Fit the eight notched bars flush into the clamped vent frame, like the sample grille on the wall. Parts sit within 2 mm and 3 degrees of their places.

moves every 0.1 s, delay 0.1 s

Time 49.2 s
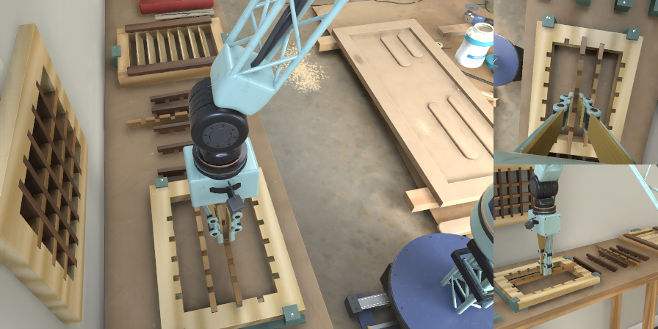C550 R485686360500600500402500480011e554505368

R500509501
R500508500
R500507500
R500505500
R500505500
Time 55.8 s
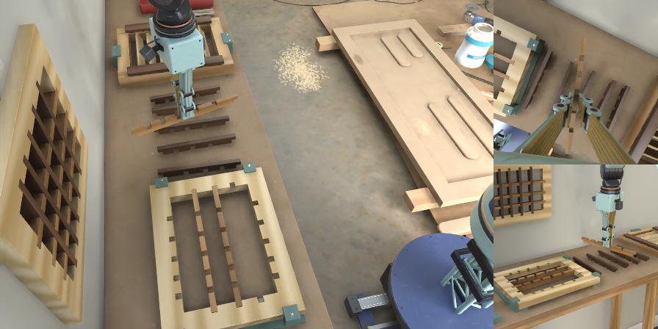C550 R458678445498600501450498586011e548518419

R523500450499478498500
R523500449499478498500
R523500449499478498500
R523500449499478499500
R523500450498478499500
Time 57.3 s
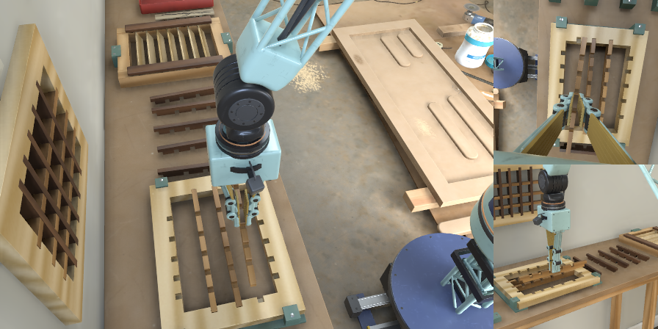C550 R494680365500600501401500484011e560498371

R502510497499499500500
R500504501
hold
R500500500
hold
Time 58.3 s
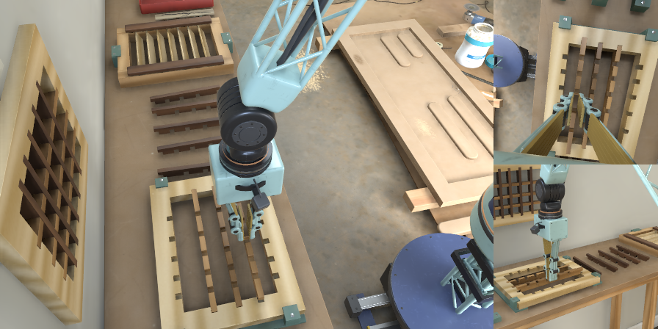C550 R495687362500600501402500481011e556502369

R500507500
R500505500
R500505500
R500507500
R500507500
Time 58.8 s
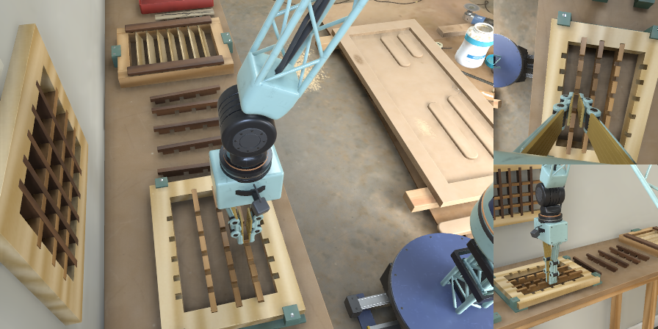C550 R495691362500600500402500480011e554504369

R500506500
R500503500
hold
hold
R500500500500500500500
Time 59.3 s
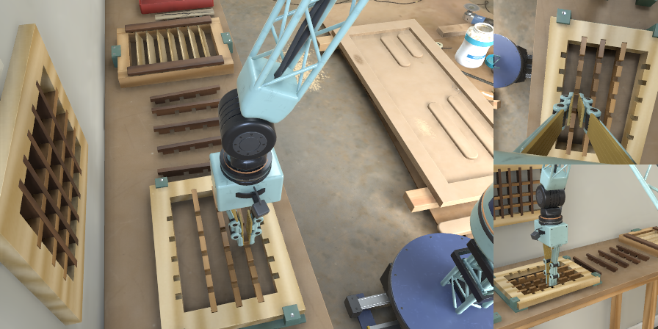C550 R495693362500600500402500480011e553505369

hold
hold
hold
R500500500500500500510
R500500500500500500509
hold
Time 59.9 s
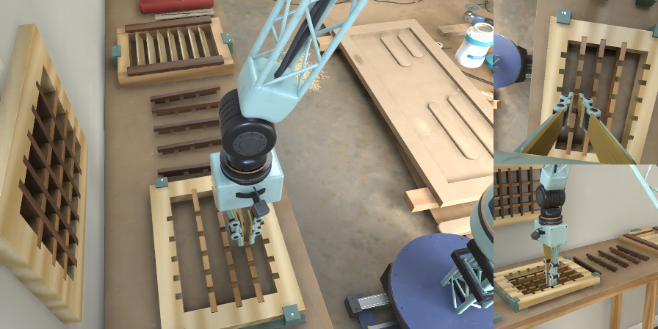C550 R495693362500600500402500480011e553505369

hold
R499498500
R500493500
R499485502500498500500
R497474506500495500500
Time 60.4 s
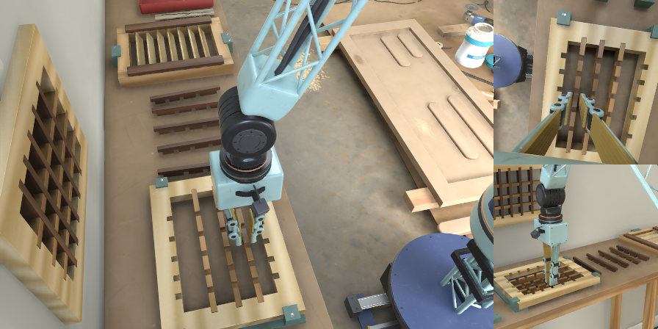C550 R495691362500600500402500480020e554504369

R492472514500488500500
R484481525500479499500
R479494535500471499500
R476500540500467499500
R476500541500466500500
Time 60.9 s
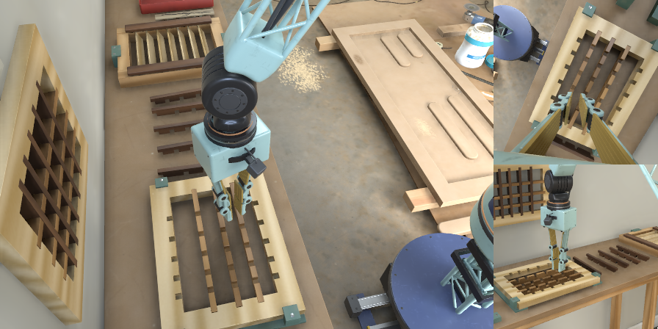C550 R488681375500600499416500446020e557500376

R475501541501466501500
R476501541501466501500
R475501541501466501500
R474501542501465501500
R475501542501465501500
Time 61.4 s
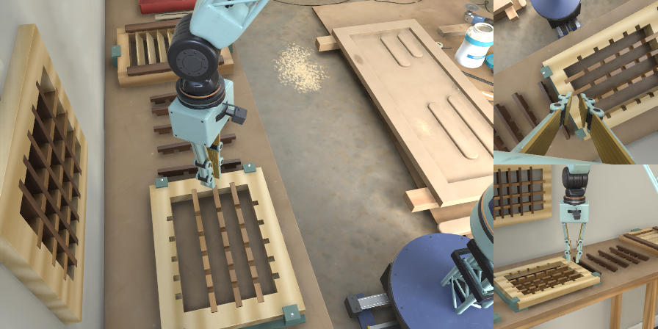C550 R474681397501600499466499406020e552507391

R476503541501467502500
R480510532501473502500
R487517522501481501500
R493517511502490501500
R497512504
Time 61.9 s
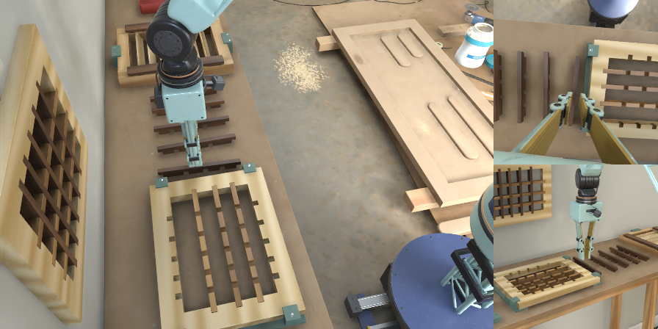C550 R464686415502600499515498401020e546516402

R500505499501500502500
hold
R501500500
hold
R499501500
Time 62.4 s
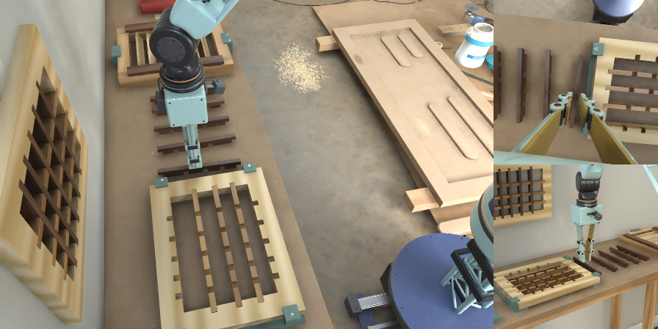C550 R464688415500600500516500401020e545518403

R499504500
R500509500
R500513500
R500514500
R500511500
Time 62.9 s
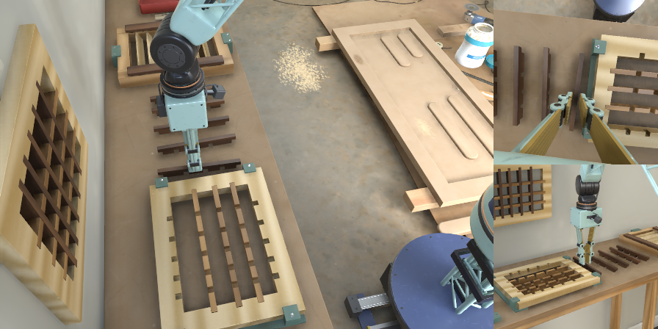C550 R464692415500600500516500401020e543520403

R500506500
R500502500
hold
hold
R500499500500500500480
hold
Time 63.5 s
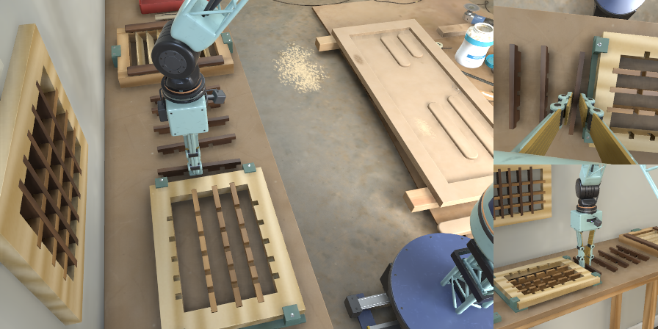C550 R464695415500600500516500401020e542522403

R500500500
hold
hold
hold
R500498500
R500494500
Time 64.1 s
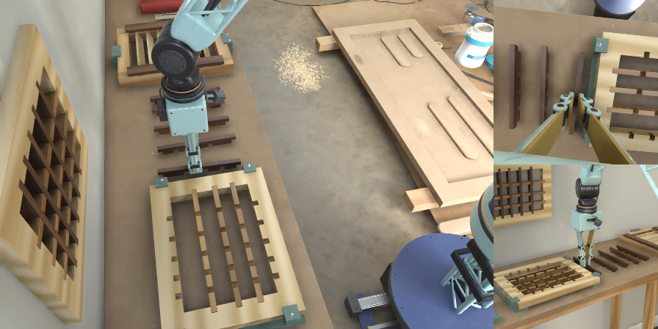C550 R464694415500600500516500401011e542522403

R500484498
R501471495
R504464488
R507468476
R509479464500499499500
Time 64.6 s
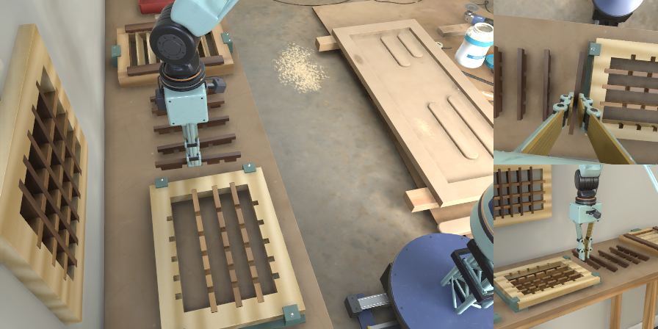C550 R465683412499600500516500401011e547514401

R511490454
R513498449500499499500
R513500447
R513500448499499499500
R513500448
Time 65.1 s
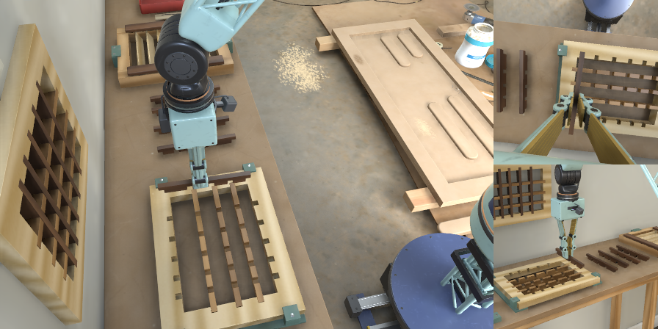C550 R471678388499600501517501401011e552507385

R513500447
R513500447499499499500
R514500448
R513500448
R513501448498499500500
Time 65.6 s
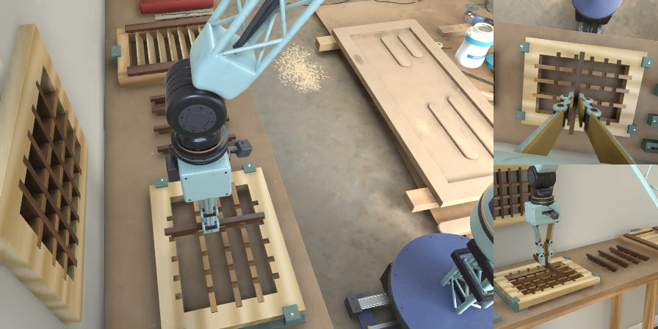C550 R478678359500600502519502402011e555504367

R512504451
R511508458
R508514470
R504518482
R501514493
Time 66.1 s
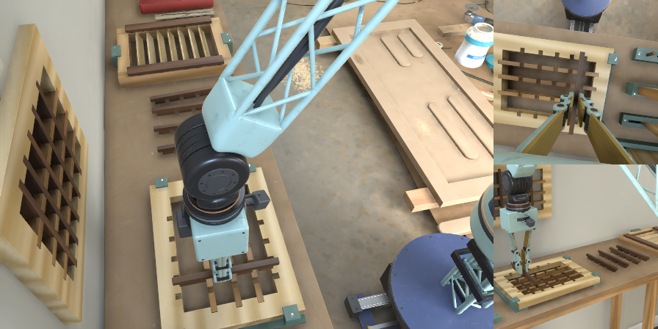C550 R483681335500600501519501402011e556505352

R500508499499499500500
hold
hold
hold
R500504500
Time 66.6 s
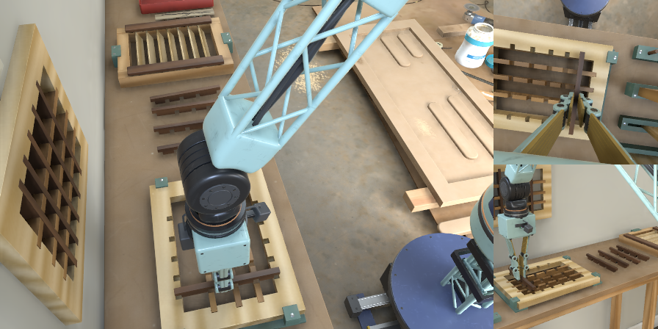C550 R484685333500600500520500402011e554508351

R500508500
R500509500
R500507500
R500506500
R500505500
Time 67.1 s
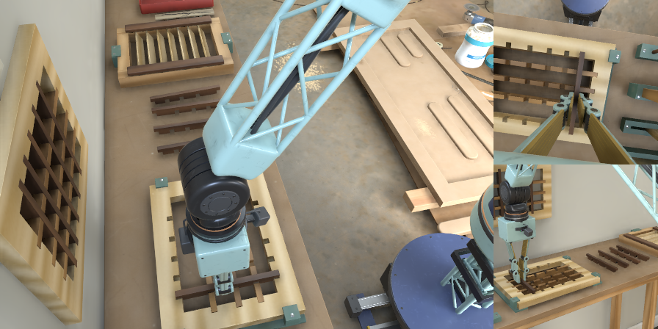C550 R484689333500600500520500402011e553510351

R500505500
R500506500
R500507500
R500506500
R500504500
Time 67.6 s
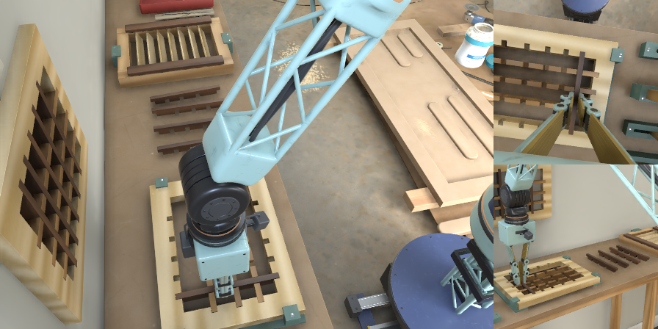C550 R484692333500600500520500402011e551512350

hold
hold
R500500500
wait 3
R500500500500500500510
R500500500500500500509
hold
hold
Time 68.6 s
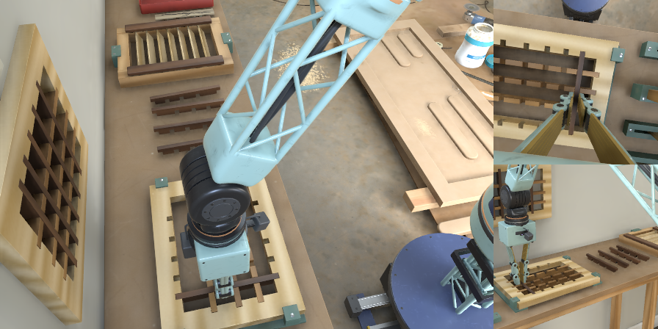C550 R484692333500600500520500402017e551512350

hold
hold
R500498500
R500494500
R500486502500501500500
R499475505500505500500
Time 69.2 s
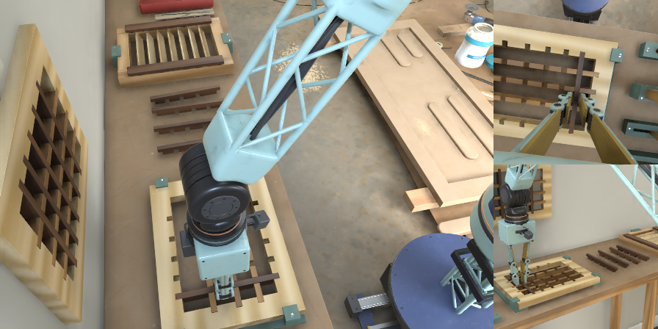C550 R484691333500600500520500402020e552512350

R497472512500511499500
R495480523500520499500
R494493534500528499500
R494498540500533500500
R493499541500535500500
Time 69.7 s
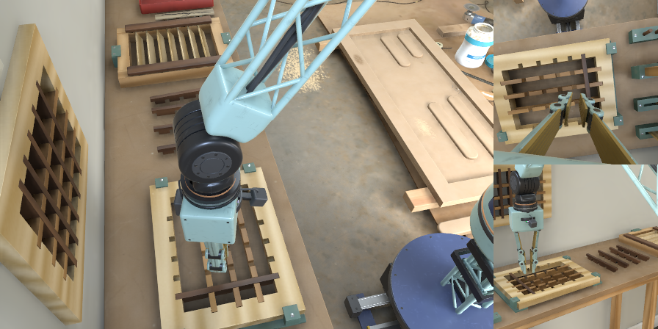C550 R482681345500600500485500401020e555505357

R493500542500536500500
R492501542500536500500
R493500542501536500500
R493500542501536500500
R493500542501536500500
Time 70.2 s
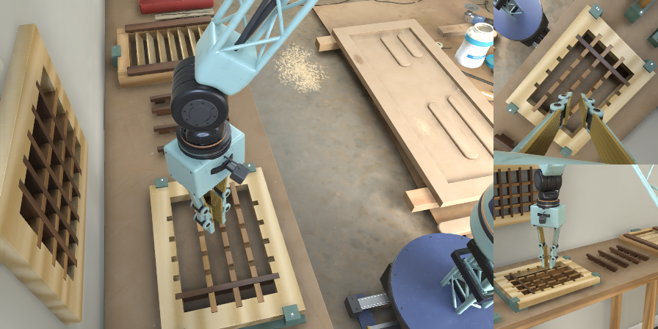C550 R478681368500600499425499433020e553505372

R492500542501536500500
R492500541501536500500
R492500542501535500500
R493501542501535500500
R493501541501536500500
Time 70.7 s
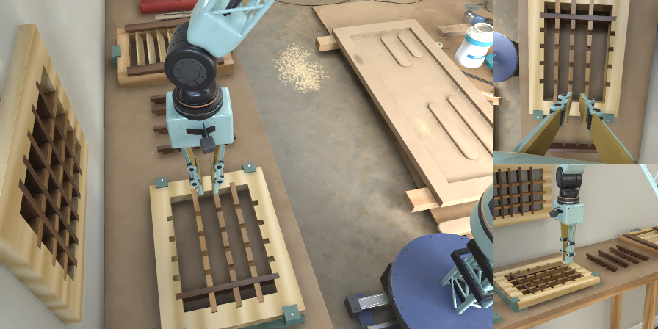C550 R474681391500600499400500495020e551507387

R493500542502536500500
R493500542502536500500
R493500541501536500500
R493500542501536501500
R493500542501536501500
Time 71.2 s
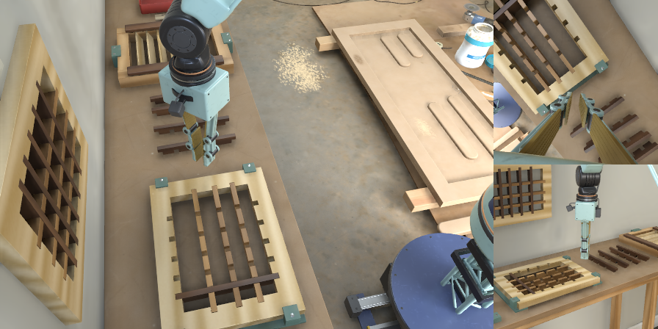C550 R470681414501600499420501561020e550510401

R492500541501535500500
R493503540501534500500
R494507534502529500500
R495513524502521501500
R497517514501513501500
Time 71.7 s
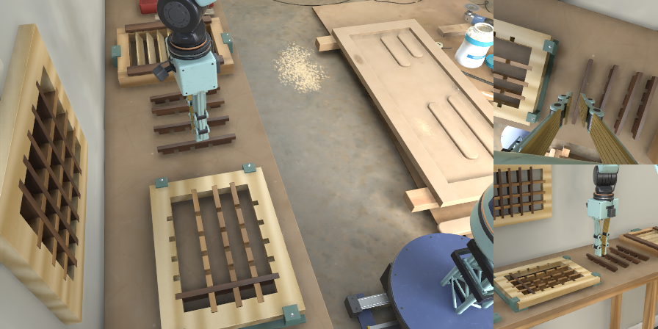C550 R467683434501600499470501595020e549515414

R499514507
R499507502501501501500
hold
hold
R501500499
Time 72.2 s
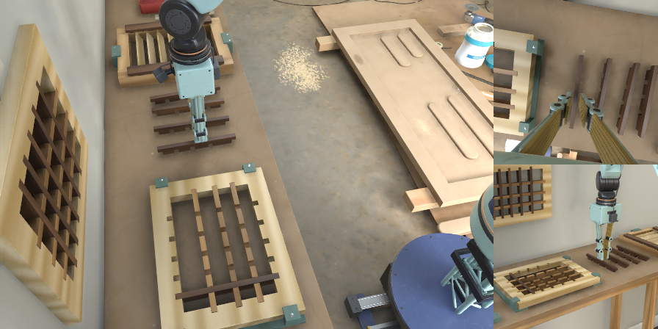C550 R466688437500600499478501597020e547519417

hold
R500502500
R500506500
R500511500
R500514500
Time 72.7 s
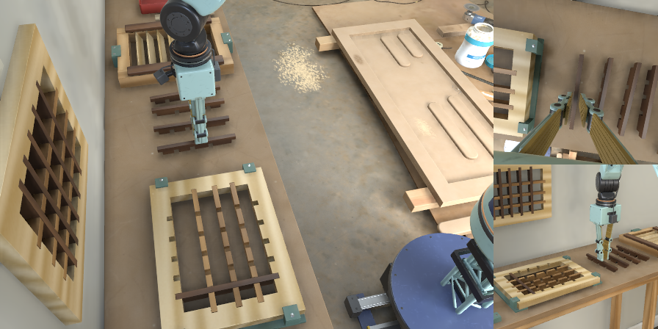C550 R466690437500600500477500597020e546520417

R500513500
R500509500
R500504500500500500480
hold
hold
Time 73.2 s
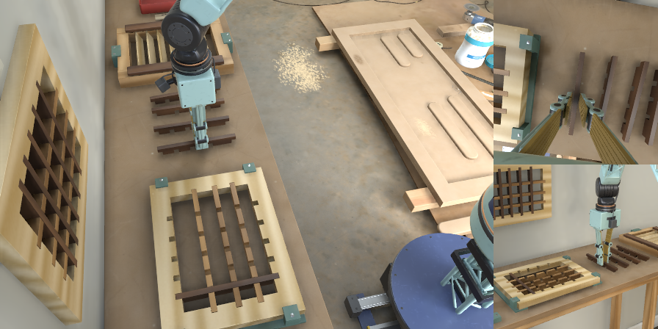C550 R466695437500600500477500597020e544523417

hold
hold
hold
R500498500
R500493500
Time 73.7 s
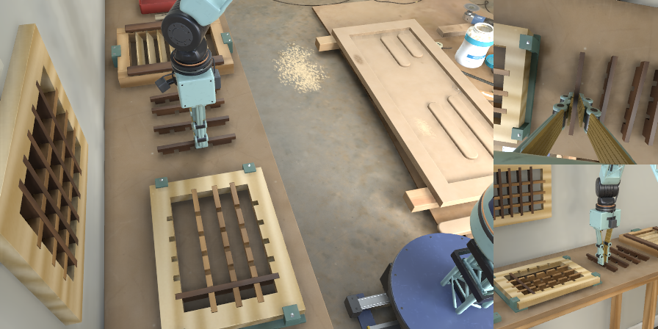C550 R466695437500600500477500597011e544523417

R500483499500499500500
R501469496500497500500
R502463490500491500500
R503469481500482499500
R504481473500474499500
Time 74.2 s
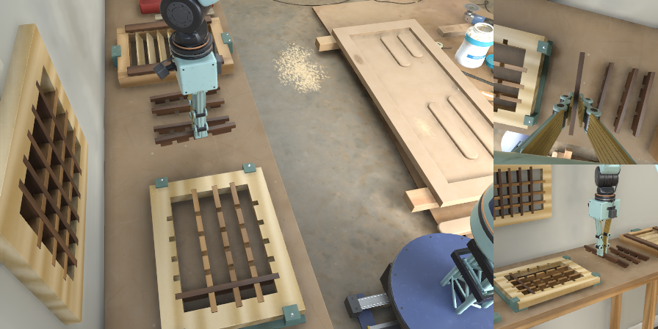C550 R467681434499600500468500595011e549515415

R505491466500468499500
R507498462500465499500
R507501461500464499500
R507500462500464499500
R506499462499463500500
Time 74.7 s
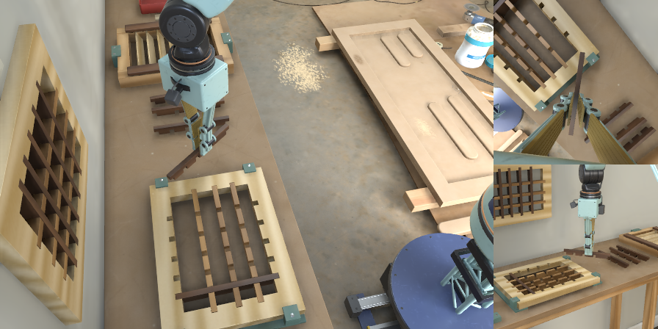C550 R470678415500600501418499557011e551509403

R506500462499464499500
R507500462499464499500
R507500462499464499500
R507500462499464500500
R506500461499464500500
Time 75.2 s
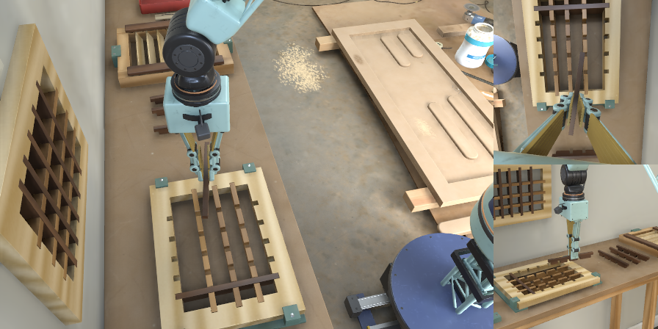C550 R474678394500600501400500491011e552506390

R506499462499464499500
R507500462499464499500
R507500462499463499500
R507500461499463500500
R506500461499464500500
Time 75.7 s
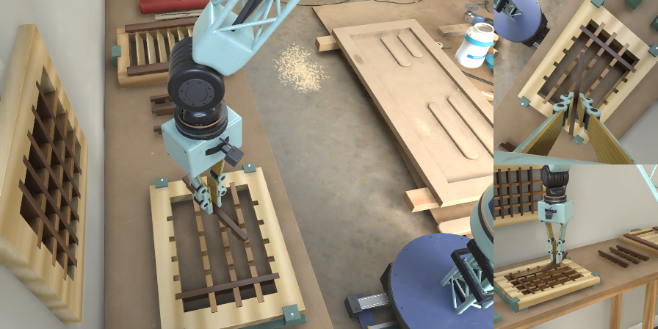C550 R477678373500600501430500429011e554504377

R506500462499464499500
R507500462499464499500
R507501462499465500500
R506503464499466500500
R505507469499470500500
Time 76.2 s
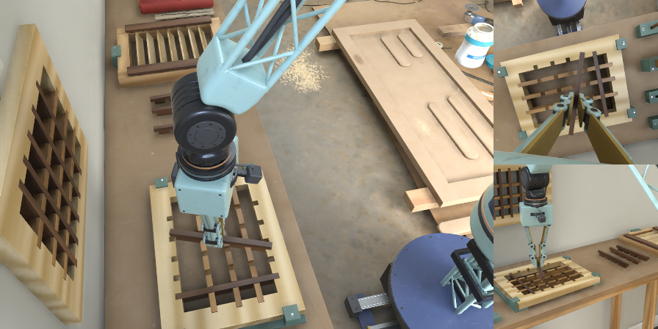C550 R480678352500600501490501400011e556503364

R504514477499478499500
R503517486499487500500
R501515494499494500500
R501508499
hold
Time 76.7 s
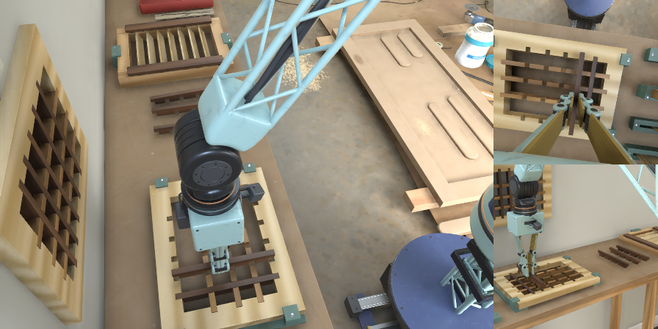C550 R482685343500600501520501402011e553507357

hold
hold
hold
R500504500
R500508500
R500510500
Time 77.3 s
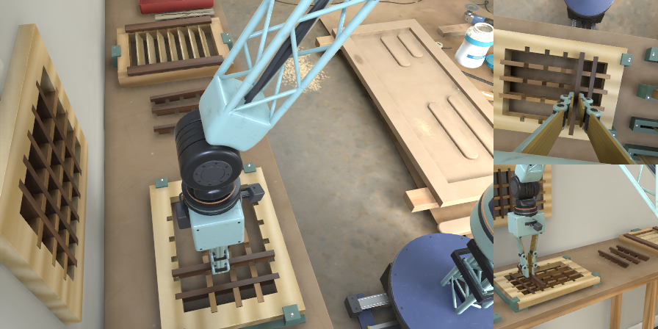C550 R482686343500600500520500402011e553508357

R500508500
R500506500
R500505500
R500505500
R500506500
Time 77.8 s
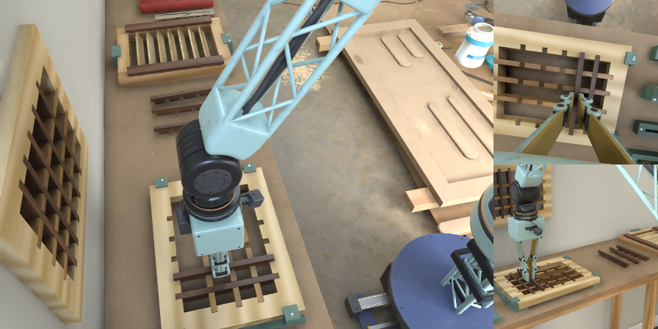C550 R482690343500600500520500402011e551511357

R500507500
R500506500
R500504500
hold
hold
